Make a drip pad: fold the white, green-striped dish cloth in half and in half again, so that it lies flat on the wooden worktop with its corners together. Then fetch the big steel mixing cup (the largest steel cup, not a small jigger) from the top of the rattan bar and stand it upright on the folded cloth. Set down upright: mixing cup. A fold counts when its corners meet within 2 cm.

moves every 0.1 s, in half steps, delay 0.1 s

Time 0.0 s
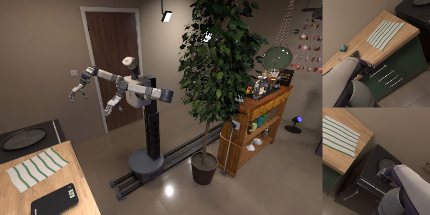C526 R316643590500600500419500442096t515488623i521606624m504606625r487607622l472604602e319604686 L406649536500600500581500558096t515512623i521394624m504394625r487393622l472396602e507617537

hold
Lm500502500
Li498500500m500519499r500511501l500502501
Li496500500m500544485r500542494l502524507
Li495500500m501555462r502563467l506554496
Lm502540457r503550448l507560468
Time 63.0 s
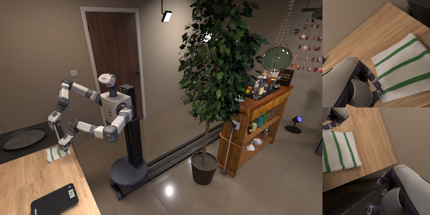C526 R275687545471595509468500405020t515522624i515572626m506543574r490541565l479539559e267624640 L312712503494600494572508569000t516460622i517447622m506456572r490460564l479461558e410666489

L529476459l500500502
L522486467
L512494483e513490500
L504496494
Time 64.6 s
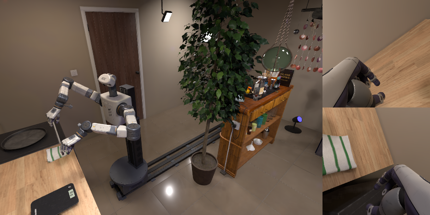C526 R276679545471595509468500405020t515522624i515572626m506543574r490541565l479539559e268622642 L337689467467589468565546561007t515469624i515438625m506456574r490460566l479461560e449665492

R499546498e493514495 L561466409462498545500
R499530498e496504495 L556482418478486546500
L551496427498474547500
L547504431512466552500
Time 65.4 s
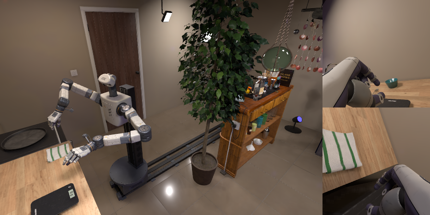C526 R276687545472596509469500405020t515522624i515572626m506543574r490541565l479539559e267625641 L356682436438553442503575566007t515469624i515438625m506456574r490460566l479461560e468674500

L539506442515462550500
L536508445515464550500
L532508447517464550500
L530508452517464550500
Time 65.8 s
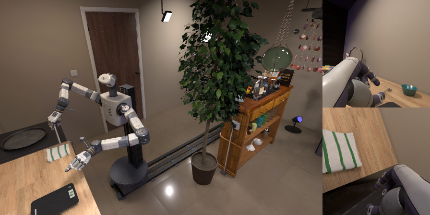C526 R276687545472596509469500405020t515522624i515572626m506543574r490541565l479539559e267625641 L364683424438539431462562569007t515469624i515438625m506456574r490460566l479461560e464679498

L528510456517462550500
L526510461514462549500e455522484
L521512465514462549500e450520484
L518512472514462549500e448518485
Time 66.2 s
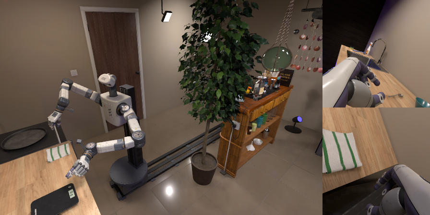C526 R276687545472596509469500405020t515522624i515572626m506543574r490541565l479539559e267625641 L370684415446527420429536561007t515469624i515438625m506456574r490460566l479461560e456683496

L512514479516464548500
L508514485515470541500
L505512491511476532500e458530496
L502506495506486517500e473526500
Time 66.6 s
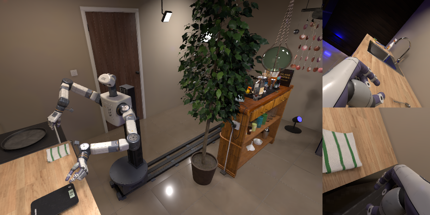C526 R276687545472596509469500405020t515522624i515572626m506543574r490541565l479539559e267625641 L372686411456521413412509546007t515469624i515438625m506456574r490460566l479461560e447687493

L501504497
hold
L501500502500500500500
hold
R498498501 L500498500
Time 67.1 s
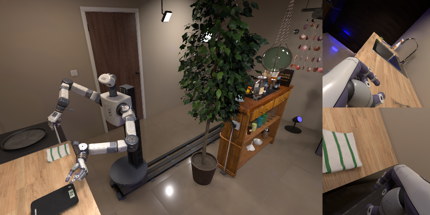C526 R276687545472596509469500405020t515522624i515572626m506543574r490541565l479539559e267625641 L373687410460520411409501541007t515469624i515438625m506456574r490460566l479461560e443690493

R498490501e502488499 L499490498e500490500
R500478500e502476499 L500478500e500478500
R502466499e501462497 L500464500e500464500
R501456502e499456498 L501456502e500456500
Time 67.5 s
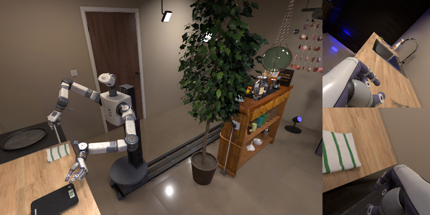C526 R275686545472596509469500405020t515522624i515572626m506543574r490541565l479539559e267623641 L373686410460520411409501541007t515469624i515438625m506456574r490460566l479461560e443689493

R500446500e500450500 L500446500e500450500
R500442500e501448502 L500442500e499448498
R500444500e503450501 L500442500e499450498
R500452500e500454500 L500450500e500454500
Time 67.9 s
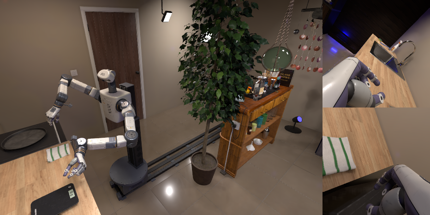C526 R276675545472596509469500405020t515522624i515572626m506543574r490541565l479539559e267613641 L373675410460520411409501541007t515469624i515438625m506456574r490460566l479461560e443679493

R500456500e499456498 L500456500e500456500
R500454500e499454498 L500456500e500454500
R500452500e500452500 L500452500e500452500
R500452500e500452500 L500452500e500452500
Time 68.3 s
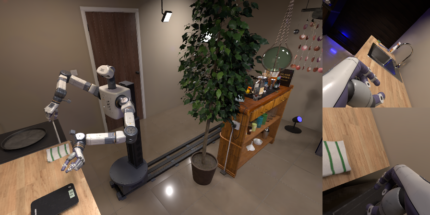C526 R276666545472596509469500405020t515522624i515572626m506543574r490541565l479539559e267604641 L373666410460520411409501541007t515469624i515438625m506456574r490460566l479461560e443670493

R500452500e500452500 L500452500e500452500
R500452500e500452500 L500452500e500452500
R500454500e500452500 L500452500e500452500
R500452500e500452500 L500450500e500452500
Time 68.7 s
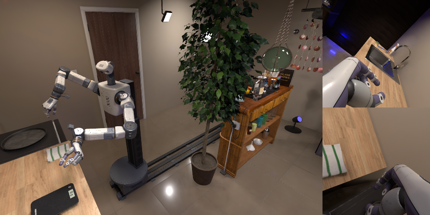C526 R276656545472596509469500405020t515522624i515572626m506543574r490541565l479539559e267595641 L373656410460520411409501541007t515469624i515438625m506456574r490460566l479461560e443661493

R500454500e500454500 L500454500e500452500
R500454500e500454500 L500456500e500454500
R500454500e500454500 L500456500e500454500
R500454500e500452500 L500454500e500454500
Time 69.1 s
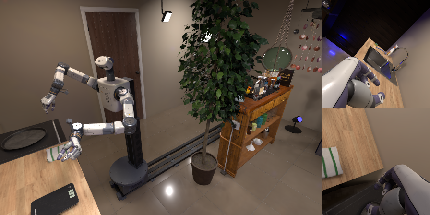C526 R275647545472596509469500405020t515522624i515572626m506543574r490541565l479539559e267586641 L373647410460520411409501541007t515469624i515438625m506456574r490460566l479461560e443652493

R500456500e499454498 L500456500e500454500
R500462500e498454496 L500462500e500454500
R500472500e498464496 L500472500e500464500
R500486500e499480498 L500486500e500480500
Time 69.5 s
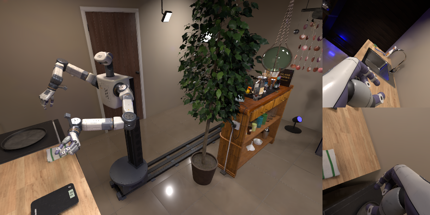C526 R276638545472596509469500405020t515522624i515572626m506543574r490541565l479539559e267577641 L373639410460520411409500541007t515469624i515438625m506456574r490460566l479461560e443642493

hold
hold
hold
hold
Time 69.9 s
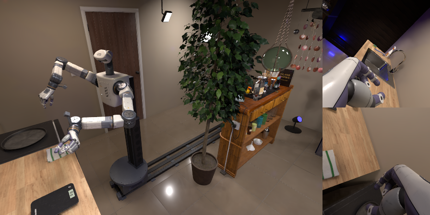C526 R276637545472596509469500405020t515522624i515572626m506543574r490541565l479539559e267574641 L373637410460520411409501541007t515469624i515438625m506456574r490460566l479461560e443640493

hold
Lt500503501i500494501m500500501
Lt499519503i499475500m499496513r500501505l500500502
Lt499542498i500453493m498470536r498490530l500500518
Lt500554487i502446485m498440537r496452548l496476542
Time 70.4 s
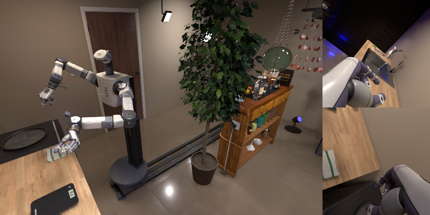C526 R276636545472596509469500405020t515522624i515572626m506543574r490541565l479539559e267574641 L373637410460520411409501541017t515475626i515430626m506456578r490460567l479461560e443640493

Lt500546481i503460484m499428519r497416532l490435536
Lt498526485i503481490m500441497r498428509l490420506
Lt501511491i504491493r502461493l492441483
Lt501504496r501486494l499474481
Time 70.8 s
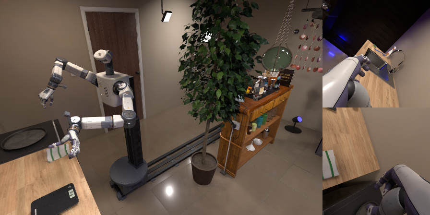C526 R275636545472596509469500405020t515522624i515572626m506543574r490541565l479539559e267574641 L373637410460520411409501541096t515530613i517376612m504390615r486397616l472418606e443640493

Lr501491495l501492491
Ll502497496 B498500498
B493501492
Lr500499499 B487503483
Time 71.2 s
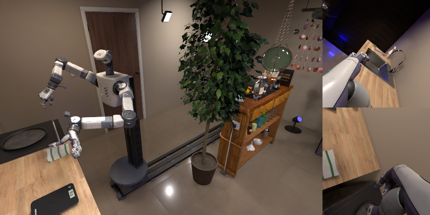C526 R275636545472596509469500405020t515522624i515572626m506543574r490541565l479539559e267574641 L373637410460520411409501541096t515536607i521371607m504370608r488370605l470377586e443640493

B479504474
B472505466
B465505458
B459505450
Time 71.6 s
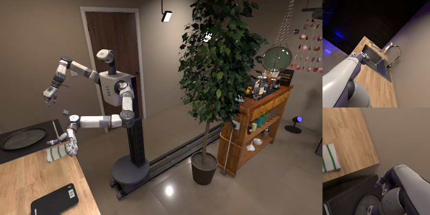C526 R276637555473596511464500407020t515522624i515572626m506543574r490541565l479539559e275574655 L366637415455521413411501546096t515536607i521371607m504370608r488369605l469375584e441640495

B452505443
B446503438
B440500433
B436497429
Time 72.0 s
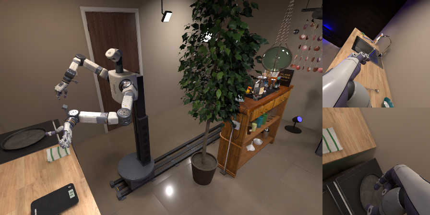C526 R282637591475596515448500415020t515522624i515572626m506543574r490541565l479539559e297574687 L346637437440521422421501561096t515536607i521371607m504370608r488369605l469375584e434640502

B432494425
B429490422
B429486421
B429482420
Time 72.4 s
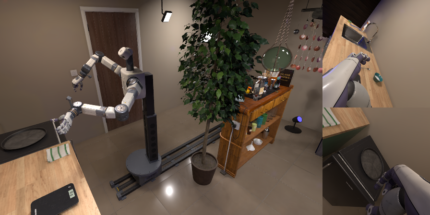C526 R298637639479596520431500428020t515522624i515572626m506543574r490541565l479539559e332574729 L327637475425520437436501577096t515536607i521371607m504370608r488369605l469375584e426640519

B432477421
B435474422
B437471423
B443469428
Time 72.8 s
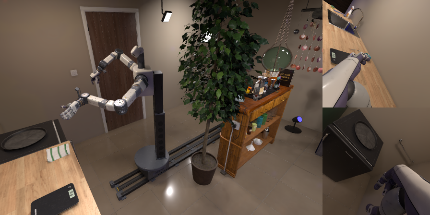C526 R319636685483596524417499444020t515522624i515572626m506543574r490541565l479539559e377574770 L313637518414520454453501588096t515536607i521371607m504370608r488369605l469375584e419640544

B448468431
B455470437
B461470442
B468472449
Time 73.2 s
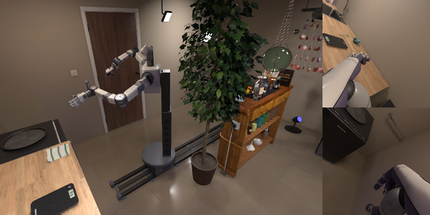C526 R349636736489596527406499465020t515522624i515572626m506543574r490541565l479539559e418574802 L305636575405520475474501597096t515536607i521371607m504370608r488369605l469375584e414640572

B473476456
B479480464
B485484472
B489488480
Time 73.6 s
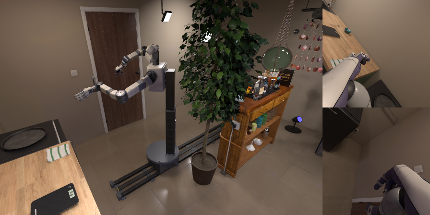C526 R367636761493596528403499476020t515522624i515572626m506543574r490541565l479539559e446574819 L304636607403520487487501599096t515536607i521371607m504370608r488369605l469375584e411640592

B494494489
B498497497
B498497500
B495495501
